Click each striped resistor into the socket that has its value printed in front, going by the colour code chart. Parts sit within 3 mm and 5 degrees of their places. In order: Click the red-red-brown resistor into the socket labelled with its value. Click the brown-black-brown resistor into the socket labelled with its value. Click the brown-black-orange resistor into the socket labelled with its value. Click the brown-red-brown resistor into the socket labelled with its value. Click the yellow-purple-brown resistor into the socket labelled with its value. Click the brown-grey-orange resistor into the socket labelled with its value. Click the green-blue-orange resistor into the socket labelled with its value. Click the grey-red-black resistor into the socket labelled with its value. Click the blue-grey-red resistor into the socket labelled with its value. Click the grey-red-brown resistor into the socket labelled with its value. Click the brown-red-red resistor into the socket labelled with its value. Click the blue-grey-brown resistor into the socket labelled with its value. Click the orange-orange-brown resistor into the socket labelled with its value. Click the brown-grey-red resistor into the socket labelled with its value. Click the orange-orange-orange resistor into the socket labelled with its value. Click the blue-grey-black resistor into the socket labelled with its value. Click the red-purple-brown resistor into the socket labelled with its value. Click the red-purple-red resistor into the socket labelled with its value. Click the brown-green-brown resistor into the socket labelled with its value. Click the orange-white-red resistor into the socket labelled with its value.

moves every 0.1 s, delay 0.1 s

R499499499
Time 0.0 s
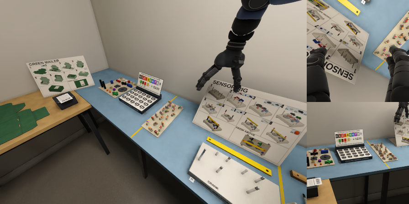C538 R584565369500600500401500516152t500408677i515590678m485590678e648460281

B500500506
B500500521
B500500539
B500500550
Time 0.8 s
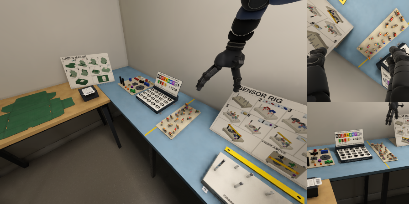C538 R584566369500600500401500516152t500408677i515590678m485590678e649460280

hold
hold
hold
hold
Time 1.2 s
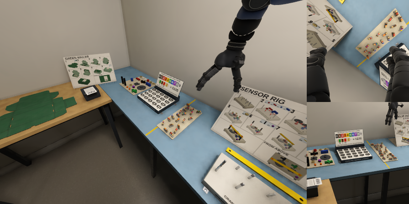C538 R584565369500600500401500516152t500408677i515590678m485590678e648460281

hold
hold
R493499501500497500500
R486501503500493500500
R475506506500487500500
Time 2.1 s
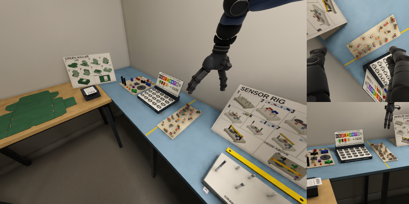C538 R567572374500600499401500485152t500408677i515590678m485590678e636458294

R455529512501474500500e473507536
R458529511500476501500e475509534
R463527509500479501500e478510530
R472520507501485501500e484509522
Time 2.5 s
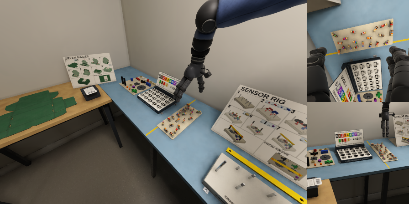C538 R551583378501600499412500453152t500408677i515590678m485590678e627460305

R481513504501490501500e491507514
R491505501501495501500
R497500500
hold
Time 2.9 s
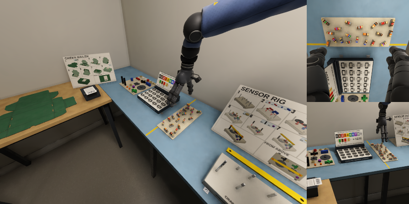C538 R543589380500600500421500439152t500408677i515590678m485590678e621462312

hold
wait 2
R498498499
hold
R498498499
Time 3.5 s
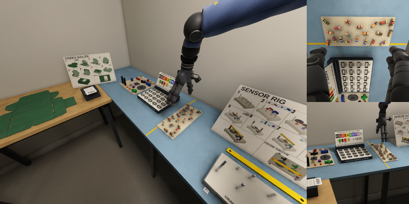C538 R543589381500600500421500439152t500408677i515590678m485590678e621462312

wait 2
R499499497t500504500i500496500m500496500
R498499495t500512500i500488500m500488500
R497498493
R497498491t500510499i500490499m500490499
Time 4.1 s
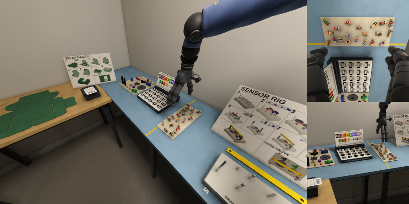C538 R543589380500600500420500439148t500414677i515585679m485585679e621462312

R497499489500499500500t500508499i500490499m500490499
R496499488500497500500t500507500i500489500m500489500
R496499488500492500500t500506500i500488500m500488500
R496499488500487500500t500506500i500487500m500487500
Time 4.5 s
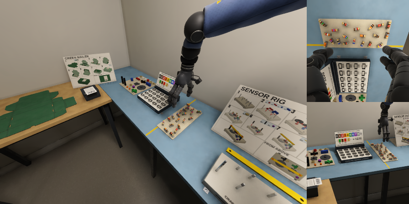C538 R542589376500600500422500438122t500426676i515570678m485570678e622461311

R496499488500482500500t500507500i500488500m500488500e499495496
R496499488500480500500t500508500i500488500m500488500e498494495
R496499488499479500500t500508500i500488500m500488500e499495496
R496499488499479500500t500509500i500488500m500488500
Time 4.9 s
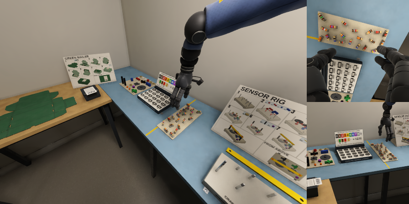C538 R540589371500600500439500421099t500434677i515556678m485556678e622459308

R497498488500479500500t500509500i500488500m500488500
R497499488500480500500t500510500i500488500m500488500
R496499488500480500500t500509500i500488500m500488500
R496499488500479500500t500511500i500488500m500488500e498495495
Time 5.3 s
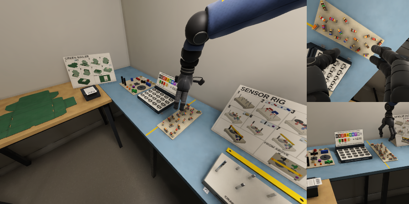C538 R539589366500600500466500406073t500445677i515541678m485541678e622457306

R496499488500479500500t500512500i500495500m500495500
R496498488500479500500t500512500i500495500m500495500
R496498488500479500500t500512500i500497500m500497500
R496499488500479500500t500504500i500499500m500499500e499496496
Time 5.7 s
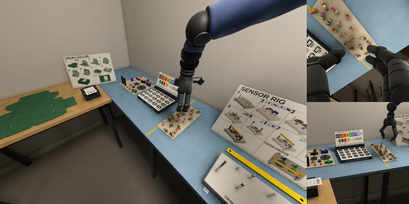C538 R538589362500600500496500400050t500459677i515531678m485531678e621455304

R496499488499480500500t500508498i500492498m500492498e499496496
R496499488499480500500t500504500i500499500m500499500e499497496
R496499488500479500500t500505500e500497496
R497500488500479500500t500506499i500496500m500496500e500497496
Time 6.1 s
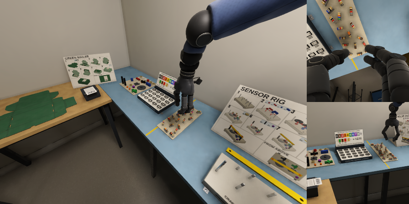C538 R537589357500600499527499404035t500468676i515526677m485526677e620452302

R496503489500479500500t500517494i500487496m500487496e500499499
R496509488500479500500t500500501i500502500m500502500e500502502
R496515488500479500500t500495502e499504506
R497521488500480500500e499507511
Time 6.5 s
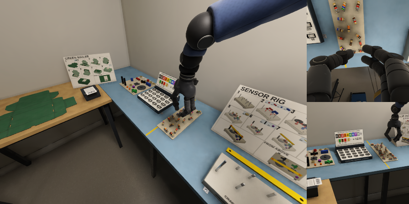C538 R536592352500600500559500419024t500476675i515522676m485522676e619451302

R497526489500481500500e498510515
R497529491500483500500e498513518
R497531493500487500500e502521522
R498530496500493500500e511532527
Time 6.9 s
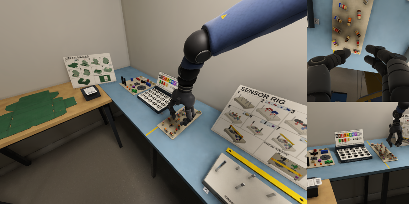C538 R535604348501600500578499438035t500471676i515528678m485528678e617457309

R499527498500497500500e512531525
R499522499e506521519
R498515499e501512512
R498509499e501507507
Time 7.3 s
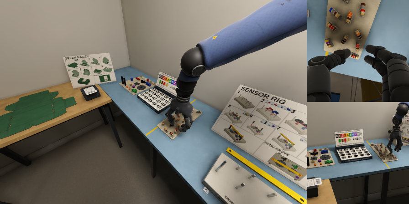C538 R534615347500600499581499442035t500470676i515528678m485528678e619466318

R499504499500500500500e502504503
hold
hold
hold
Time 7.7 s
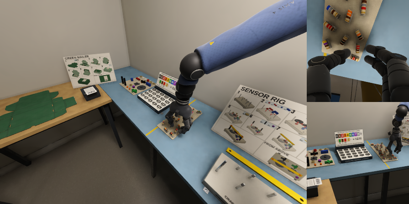C538 R535617347500600499581500442035t500470676i515528678m485528678e619467319

R499503500t500504500i500496500m500496500
R499508500500499500500
R499512500t500504500
R499514500t500504500i500496500m500496500
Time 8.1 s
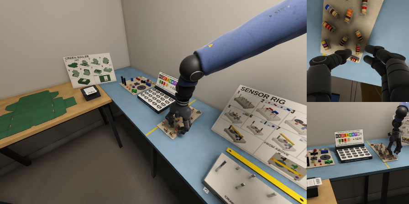C538 R535620347500600499582499442029t500474676i515525678m485525678e619468320

R499511499t500504500i500496500m500496500
R499506499t500504500
Rt500504500i500496500m500496500
Rt500504500i500496500m500496500
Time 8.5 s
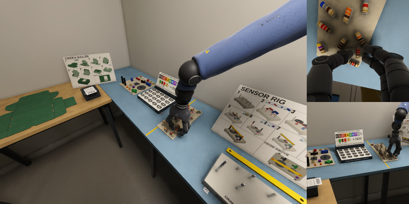C538 R535624347500600499582499442020t500478676i515521678m485521678e618471323

Rt500504500
Rt500504500i500496500m500496500
Rt500504500i500496500m500496500
Rt500504500i500496500m500496500
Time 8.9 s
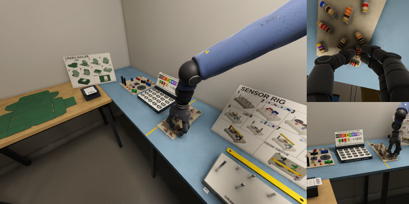C538 R535624347500600499582500442011t500483676i515517678m485517678e618472323

R499494500t500504500i500496500m500496500
R499488500500501500500t500499500i500496500m500496500
R498479505501506500500t500508497i500495498m500495498e502489489
R496474511500512500500t500517492i500489495m500489495e500487489
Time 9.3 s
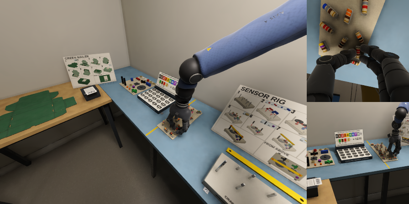C538 R535621347500600499581500441007t500484677i515514678m485514678e619470322

R493474520500521499500t500524487i500484492m500484492e497491494
R492480529499529499500t500522489e494499502
R490488536499532499500t500522489i500483493m500483493e490505510
R489494538500533499500e490510515
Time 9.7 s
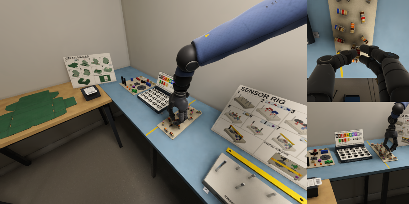C538 R532612358500600499556499417003t500488675i515513677m485513677e617466319

R489498538500534499500e490513517
R490499538500534500500e491514517
R490499538500534500500
R490499538500534499500
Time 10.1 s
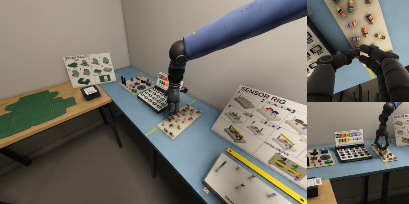C538 R528611374500600497509497400003t500488675i515513677m485513677e612470325

R489499538500533499500
R489499538500533500500e488517517
R489499538500534500500e488517517
R490498536501533499500e488517517
